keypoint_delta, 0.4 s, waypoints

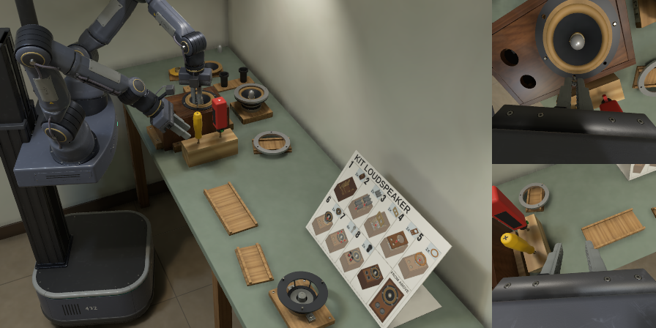R -190 1089 1491, 68 73 8, 11 0 -99, 36. L -175 1139 1751, 0 100 0, 100 0 -9, 8. Base. Camera 2109, 0 63 77, 100 0 0

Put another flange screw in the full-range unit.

R499501499502498501503498501 L499517500493500501508500499 B500500500
